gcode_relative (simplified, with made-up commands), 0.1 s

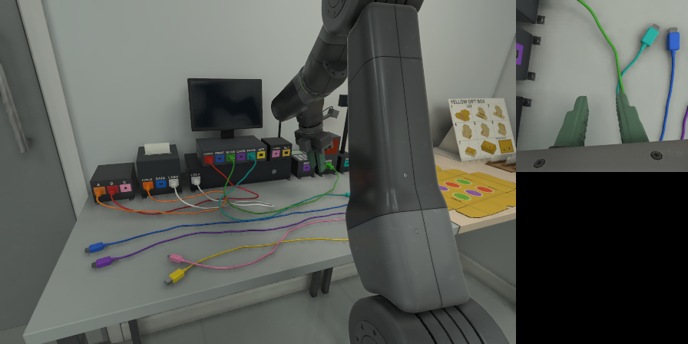R 609 -191 900, 10 -33 -94, -96 -27 0, 28. Base. Camera -60 241 1195, 87 -31 -39, -32 -95 3

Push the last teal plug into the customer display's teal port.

G91 G1 X-4.7 Y-10.4 Z-4.9 A0.1 B0.0 C-3.9 S28.5
